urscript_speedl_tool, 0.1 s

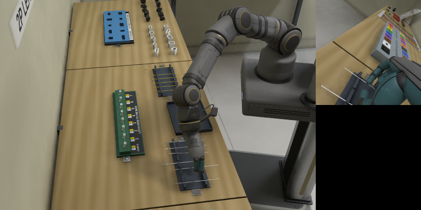R 121 804 704, 14 99 2, 3 2 -100, 6, tips 15 26 91, 15 52 92, 6 37 62. Base. Camera 1647, 0 63 78, 100 0 0

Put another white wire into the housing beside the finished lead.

speedl(in_tool([0.002, 0.079, -0.009, 0.00, -0.02, -0.17]), a=5)
rq_move(238)
set_thumb([0.000, 0.000, 0.000])
set_index([0.000, 0.000, 0.000])
set_middle([0.000, 0.000, 0.000])
set_base([0.000, 0.000, 0.00])
